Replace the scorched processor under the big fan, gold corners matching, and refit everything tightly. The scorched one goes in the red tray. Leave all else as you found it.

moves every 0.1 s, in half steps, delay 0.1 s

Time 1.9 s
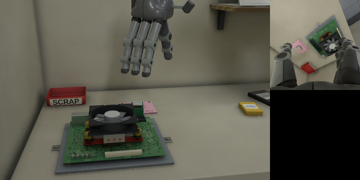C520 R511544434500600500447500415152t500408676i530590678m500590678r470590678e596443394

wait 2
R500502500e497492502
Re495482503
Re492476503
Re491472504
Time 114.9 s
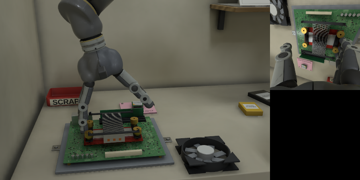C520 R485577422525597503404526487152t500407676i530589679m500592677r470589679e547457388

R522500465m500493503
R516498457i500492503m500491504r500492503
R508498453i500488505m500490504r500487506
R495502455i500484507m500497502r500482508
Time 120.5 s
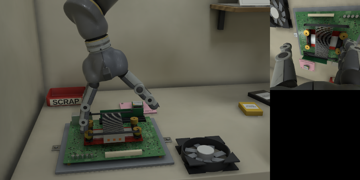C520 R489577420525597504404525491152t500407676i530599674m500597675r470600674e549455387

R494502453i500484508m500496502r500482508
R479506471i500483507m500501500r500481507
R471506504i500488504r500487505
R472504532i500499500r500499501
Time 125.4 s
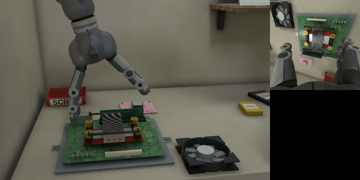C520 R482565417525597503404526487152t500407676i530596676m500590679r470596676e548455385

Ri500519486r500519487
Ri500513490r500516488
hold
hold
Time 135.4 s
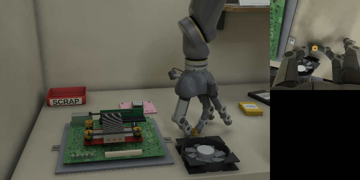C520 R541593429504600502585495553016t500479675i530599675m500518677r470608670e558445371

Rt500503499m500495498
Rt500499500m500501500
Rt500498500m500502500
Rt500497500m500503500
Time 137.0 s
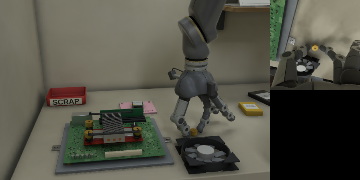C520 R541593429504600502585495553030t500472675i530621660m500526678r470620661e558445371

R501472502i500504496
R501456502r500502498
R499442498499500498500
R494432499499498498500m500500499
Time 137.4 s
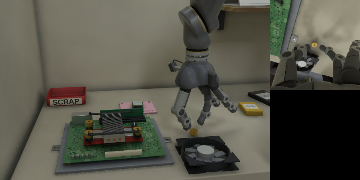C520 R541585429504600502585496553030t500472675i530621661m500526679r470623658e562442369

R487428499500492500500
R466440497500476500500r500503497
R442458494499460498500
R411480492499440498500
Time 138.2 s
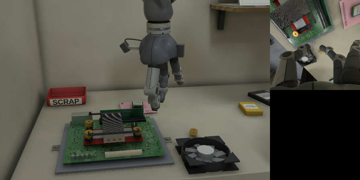C520 R515570427503600504538496593030t500472675i530621660m500526678r470622659e566439369

R384500492498420501500i500501499
R383500490498418501500
R384502489497420502500e452542529
R390502490497424502500e453546531
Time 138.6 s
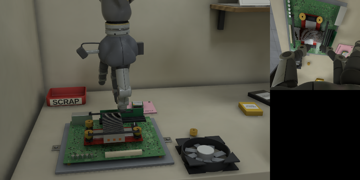C520 R485570424501600503468498595030t500472675i530625657m500526678r470622659e556446375

R401504492498432504500e459546532
R436514496500456503500
R473522500500480503500
R493516500
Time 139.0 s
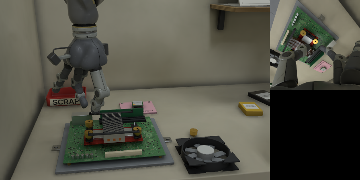C520 R468572422500600502432499573030t500472675i530625657m500526678r470622659e547457381

hold
R502500499
R502500499500500500500
R500500500
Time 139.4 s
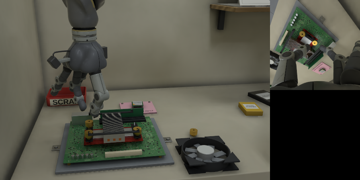C520 R467573422498600501431498572030t500472675i530625657m500526678r470622659e546458382

hold
hold
hold
R500512500500504500500
R498526501500510500500
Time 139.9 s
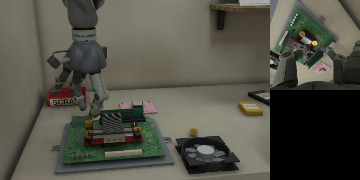C520 R467573422499600501431498573030t500472675i530625657m500526678r470622659e546458382

R498532501500512500500
R500530500500510500500
R500526500500510500500
R500522500500510500500
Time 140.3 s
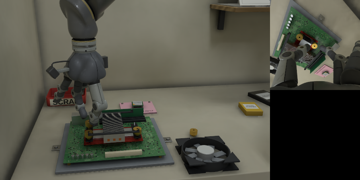C520 R467580423499600501437498578030t500472675i530625657m500526678r470622659e543461382

R500514500
hold
hold
hold
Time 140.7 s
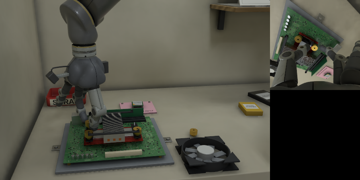C520 R467583423499600501440498580030t500472675i530625657m500526678r470622659e542463381

Rt500503500m500497500r500502498
Rt500504500m500496500
hold
Rt500504500m500496500r500503497
Rt500504500m500496500
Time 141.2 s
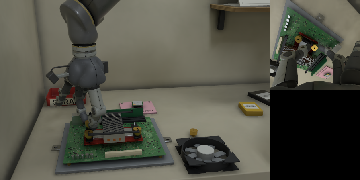C520 R467583423499600501440498580023t500476675i530625657m500522678r470621660e542463381

Rt500499500m500496500
Rt500501500m500499500
Rt500505498i500497503m500493497r500502498
Rt500511496i500493506m500485494r500498502
Rt500514495i500493506m500481492r500494505
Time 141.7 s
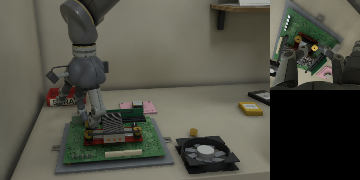C520 R467583423499600501440498580018t500477675i530624658m500518677r470620661e542463381

R501498502500498500500i500492506r500492506
R500498500500486500500t500513495i500492506m500481492r500492506
R500496500500474500500i500492506r500494505
R500496500500468500500i500492505r500494504
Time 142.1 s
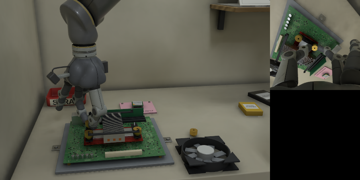C520 R467583422499600501434498575016t500478675i530614665m500517677r470612667e542463382

R500496500500468500500i500492505r500496503
R501494502500480500500i500492505r500498501
R501494502i500492505
R501494502i500492504
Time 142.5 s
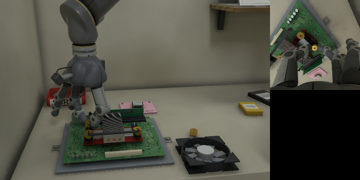C520 R467582422499600501422498562016t500478675i530605672m500517677r470605672e543462384

R501494502
hold
Ri500496501
hold
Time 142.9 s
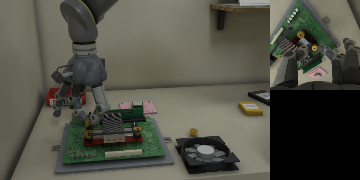C520 R467582423499600501422498562016t500478675i530598675m500517677r470603673e543461384

R500490500
R500478500
R501460502498498501500
R500448507500496500500
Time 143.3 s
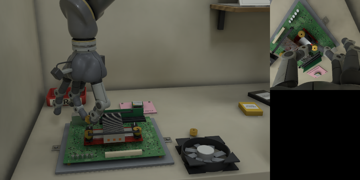C520 R467578423499600501422498562016t500478675i530594676m500517677r470603673e544460384

R502454533500484500500
R501470560500470500500
R501486588500460500500
R503498601500454500500
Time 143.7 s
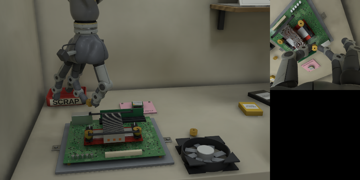C520 R467570432498600501412498548016t500478675i530594676m500517677r470603673e547457389

R502502604500452500500
R502504599500452500500
R501514580500462500500
R500528556500474500500
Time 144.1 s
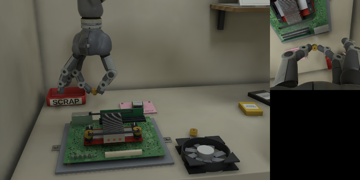C520 R468570455498600500401498514016t500478675i530595676m500517677r470603673e546462405

R500540532500484500500
R501548519501492502500
R500556507501496502500
R501558502e482528503
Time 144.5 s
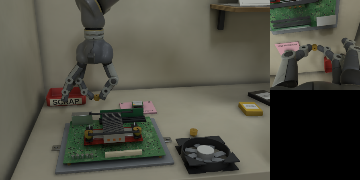C520 R468580461498600500400498503016t500478675i530595676m500517677r470603673e544469412

R500550500
R500538500
R500518500
hold
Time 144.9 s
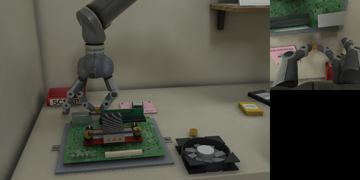C520 R468590461498600500400498502016t500478675i530594676m500517677r470603673e542475413

hold
R500500500
hold
hold
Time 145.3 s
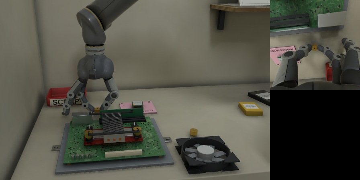C520 R468590461498600500400498502016t500478675i530595676m500517677r470603673e541475413

hold
R500504497503500500500
R502510496505500504500
R502512496
R502508499
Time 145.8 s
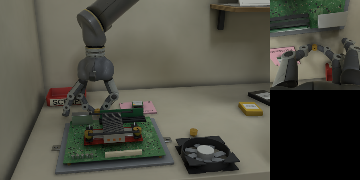C520 R468592461497600502400497502016t500478675i530595676m500517677r470603673e541474412

R500506500
hold
hold
hold
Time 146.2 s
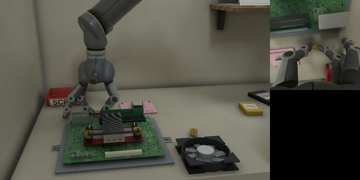C520 R468593461496600502400496502016t500479675i530595676m500517677r470603673e541474412

Rt500510497m500486495r500504498
Rt500503499m500495498r500501499
Rt500499500m500501500r500499500
Rt500498500m500502500r500499501
Rt500497500m500503500
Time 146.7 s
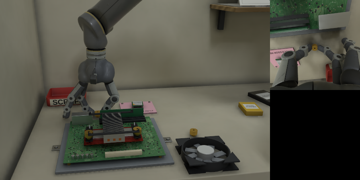C520 R468593461496600502400496502018t500478675i530595676m500519677r470604673e541474412

Rt500497500
Rt500497500i500504498m500504500r500502499
Ri500513494r500509494
Ri500517491m500503500r500510493
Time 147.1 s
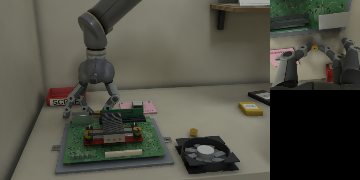C520 R468593461496600502400496502024t500475675i530595676m500522677r470604673e541474412

Rt500498501i500520488m500502501r500514489
Ri500517488m500502501
Ri500513490r500508493
Rr500506495
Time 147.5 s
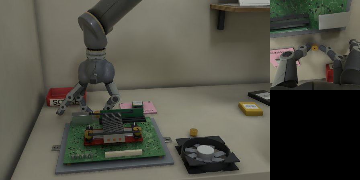C520 R468593461496600502400496502029t500473676i530616664m500525678r470614666e541475412

R500498500i500504496r500506495
R500488500
R500474500
R500460500i500501499r500505496
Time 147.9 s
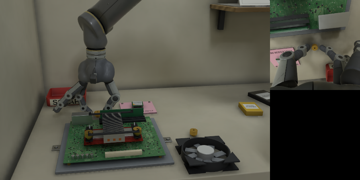C520 R468592461496600502400496502030t500472676i530623658m500525678r470616665e542474412

R500448500r500505496
R500436497500498500500r500505496
R500428493500494500500r500505496
R501436477500486500500r500505496
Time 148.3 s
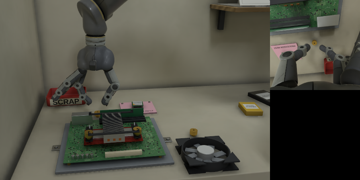C520 R468581461496600502400496502030t500472676i530624657m500525678r470620661e544468410

R503452456499474498500
R502474427499458498500
R502490406500444497500
R502498393500438497500
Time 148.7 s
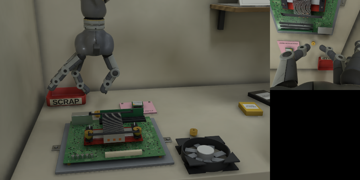C520 R468570451496600501402496481030t500472676i530624657m500525678r470624658e549459406

R503498390499436498500
R504500392498436497500
R504500394499438496500
R502500398500442497500e506486467
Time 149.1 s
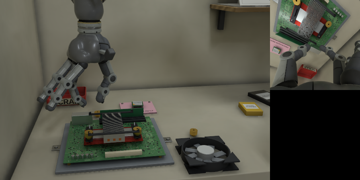C520 R469570427497600499423497436030t500472676i530624657m500525678r470625657e553453399

R502504410499450498500e502490472
R502512444499468498500e497500485
R501522480499486498500
R500518497
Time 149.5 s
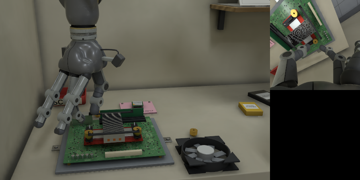C520 R469571408499600499452499413030t500472676i530624657m500525678r470625657e553450393

hold
hold
hold
hold
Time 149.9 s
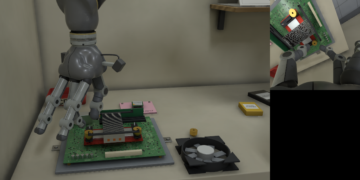C520 R469573407499600499453498412030t500472676i530624657m500525678r470625657e552452393

R500514500500504500500
R500526500500510500500
R498532501500512500500
R500530500501512502500
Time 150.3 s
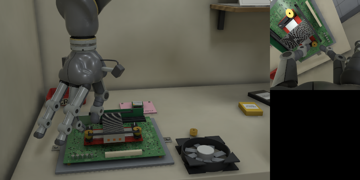C520 R469577407499600499448498414030t500472676i530624657m500525678r470625657e551453393

R500526500501510502500
R501522502500508500500
R501514502
R500504500498502501500
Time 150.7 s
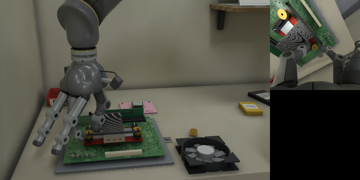C520 R469583407499600499442499418030t500472676i530624657m500525678r470625657e549455393

hold
hold
Rt500505500m500496500
Rt500506500m500495500
Rm500495500
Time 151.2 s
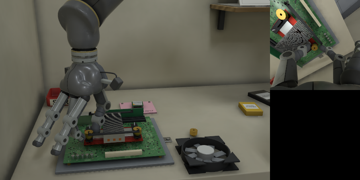C520 R469583407499600498442498419027t500474676i530624657m500524678r470625657e549456393

Rt500506500m500495500
Rt500502499i500500501m500497499r500499500
Rt500506497i500498502m500491496r500496503
Rt500511495i500494505m500484493r500493506
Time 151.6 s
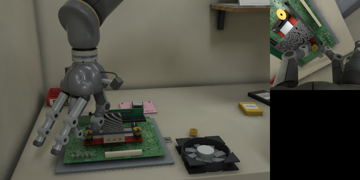C520 R469583407499600498442498419019t500477676i530625656m500520678r470624658e549456393

Rt500514494i500493506m500480491r500492506
R500498500500498500500i500492506m500482493r500492506
R500496500500486500500t500514495i500492506m500481493r500492506
R500496500500474500500i500492506r500492505
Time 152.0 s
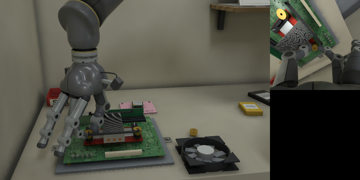C520 R469583407499600498444498417016t500478675i530617663m500518677r470615664e549456394

R500496500500468500500i500492505r500492505
R499496498500468500500i500492505m500481492r500492505
R500494500500480500500i500492505r500492505
R500496500i500492505r500492504
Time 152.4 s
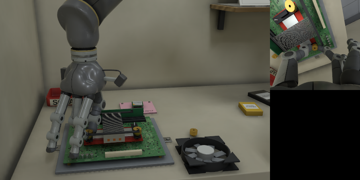C520 R469582407499600498464498407016t500479675i530607670m500518677r470606670e549456396

Ri500492505r500491504
Ri500493504r500493504
hold
hold
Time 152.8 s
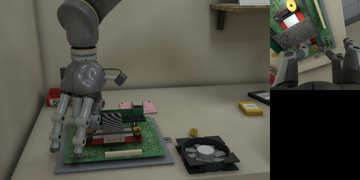C520 R469582407499600498465498406016t500479675i530598675m500518677r470597675e549456396

hold
R502488499
R502474499
R503454500500502500500
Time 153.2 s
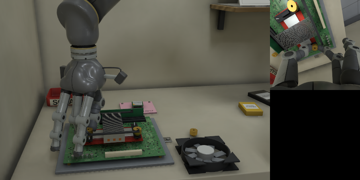C520 R469580407499600498465498406016t500479675i530597676m500518677r470595677e550455396

R509444506500510500500
R528456519500536500500
R552476532500562500500
R568490540500582500500
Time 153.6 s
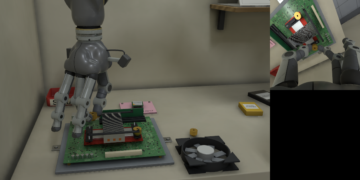C520 R474570410498600498447498415016t500479675i530597676m500518677r470595677e555449395

R576496544500592497500e534466479
R578500545500596497500
R577500543500596500500
R578500545500596500500
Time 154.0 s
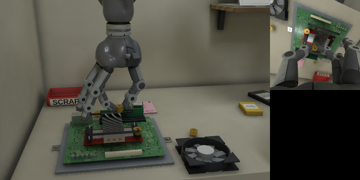C520 R490570420498600500404498471016t500479675i530597676m500518677r470595677e563441391

R577498546499596498500
R576500544500596497500
R578500545500596497500
R578498545502594499500
